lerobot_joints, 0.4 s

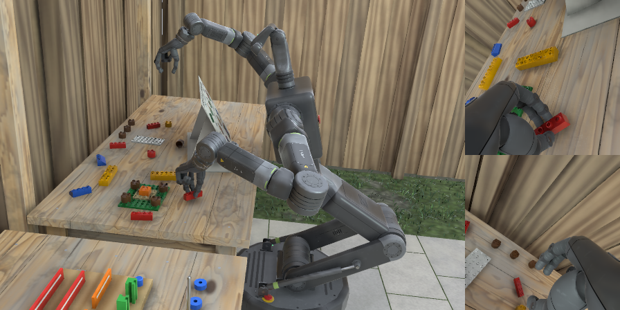R joints 145 46 -101 91 91 -81 45, 595 -231 288, 0 0 -100, 100 0 0, 38, tips 15 20 124, 24 73 125, 6 73 125, -10 40 66, -22 39 60. L joints -33 69 58 130 98 -70 -24, 362 361 36, 0 0 -100, -71 70 0, 10, tips 15 -34 124, 24 -59 125, 6 -59 125, -10 -40 62, -21 -39 56. Torso joints 117. Base. Camera 129 1681 724, 8 -92 -38, -99 -11 6
{"right_j1.pos": 144.8, "right_j2.pos": 45.7, "right_j3.pos": -100.6, "right_j4.pos": 90.7, "right_j5.pos": 91.2, "right_j6.pos": -80.5, "right_j7.pos": 44.9, "right_grip.pos": 39, "right_thumb_x.pos": 14.8, "right_thumb_y.pos": 20.5, "right_thumb_z.pos": 124.2, "right_index_x.pos": 23.7, "right_index_y.pos": 73.4, "right_index_z.pos": 125.3, "right_middle_x.pos": 6.3, "right_middle_y.pos": 73.3, "right_middle_z.pos": 125.2, "right_ring_x.pos": -9.5, "right_ring_y.pos": 39.8, "right_ring_z.pos": 65.7, "right_little_x.pos": -21.7, "right_little_y.pos": 38.8, "right_little_z.pos": 59.8, "left_j1.pos": -33.2, "left_j2.pos": 68.6, "left_j3.pos": 58.0, "left_j4.pos": 129.9, "left_j5.pos": 97.7, "left_j6.pos": -69.8, "left_j7.pos": -23.7, "left_grip.pos": 11, "left_thumb_x.pos": 15.4, "left_thumb_y.pos": -34.1, "left_thumb_z.pos": 123.9, "left_index_x.pos": 24.0, "left_index_y.pos": -59.4, "left_index_z.pos": 124.9, "left_middle_x.pos": 6.1, "left_middle_y.pos": -59.4, "left_middle_z.pos": 124.7, "left_ring_x.pos": -9.5, "left_ring_y.pos": -39.9, "left_ring_z.pos": 62.5, "left_little_x.pos": -20.7, "left_little_y.pos": -39.4, "left_little_z.pos": 56.4, "t1.pos": 116.8, "forward.pos": 0.0, "left.pos": 0.0, "turn_left.pos": 0.0}

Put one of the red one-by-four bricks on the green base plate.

{"right_j1.pos": 144.8, "right_j2.pos": 45.7, "right_j3.pos": -100.6, "right_j4.pos": 90.7, "right_j5.pos": 91.2, "right_j6.pos": -80.5, "right_j7.pos": 44.9, "right_grip.pos": 39, "right_thumb_x.pos": 14.9, "right_thumb_y.pos": 20.3, "right_thumb_z.pos": 124.1, "right_index_x.pos": 23.6, "right_index_y.pos": 73.6, "right_index_z.pos": 125.3, "right_middle_x.pos": 6.3, "right_middle_y.pos": 73.0, "right_middle_z.pos": 125.2, "right_ring_x.pos": -9.5, "right_ring_y.pos": 39.7, "right_ring_z.pos": 65.2, "right_little_x.pos": -21.5, "right_little_y.pos": 38.8, "right_little_z.pos": 59.8, "left_j1.pos": -29.9, "left_j2.pos": 81.4, "left_j3.pos": 57.4, "left_j4.pos": 124.4, "left_j5.pos": 94.0, "left_j6.pos": -65.9, "left_j7.pos": -4.4, "left_grip.pos": 0, "left_thumb_x.pos": 17.8, "left_thumb_y.pos": -55.5, "left_thumb_z.pos": 115.8, "left_index_x.pos": 22.2, "left_index_y.pos": -49.3, "left_index_z.pos": 121.2, "left_middle_x.pos": 5.5, "left_middle_y.pos": -50.0, "left_middle_z.pos": 120.5, "left_ring_x.pos": -9.5, "left_ring_y.pos": -39.9, "left_ring_z.pos": 59.0, "left_little_x.pos": -20.6, "left_little_y.pos": -39.4, "left_little_z.pos": 53.4, "t1.pos": 116.7, "forward.pos": -0.1, "left.pos": 0.1, "turn_left.pos": 0.0}
